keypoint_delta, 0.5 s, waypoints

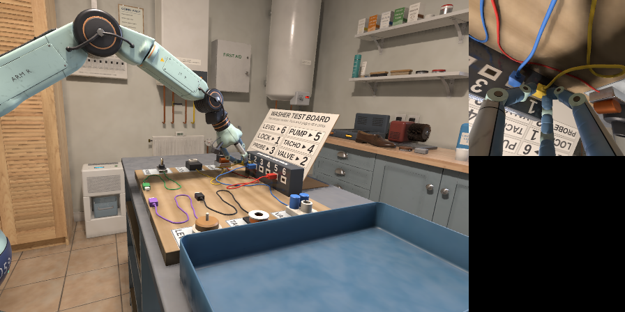R 38 214 928, 49 83 27, -46 -2 89, 9, tips 0 -26 145, 5 3 145, -4 3 145. Base. Camera 1116, 1 21 98, 100 -5 0

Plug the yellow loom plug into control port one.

R502501501509500485492499517t500486503i506503501m493504501 B500500500
